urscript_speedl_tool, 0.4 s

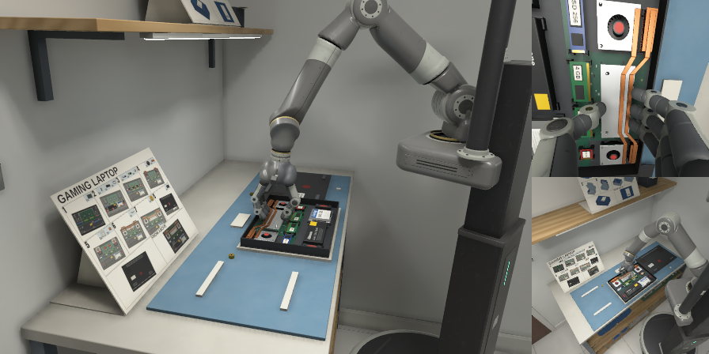R 36 535 1248, -9 100 2, -97 -9 23, 39, tips 0 -36 176, 30 26 179, 0 26 178, -30 26 179. Base. Camera 593, 1 32 95, 100 -2 0

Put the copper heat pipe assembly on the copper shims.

speedl(in_tool([0.000, 0.006, -0.045, 0.00, 0.00, 0.00]), a=5)
rq_move(194)
set_thumb([0.000, 0.000, 0.000])
set_index([0.000, 0.000, 0.000])
set_middle([0.000, 0.000, 0.000])
set_ring([0.000, 0.000, 0.000])
set_base([0.000, 0.000, 0.000])
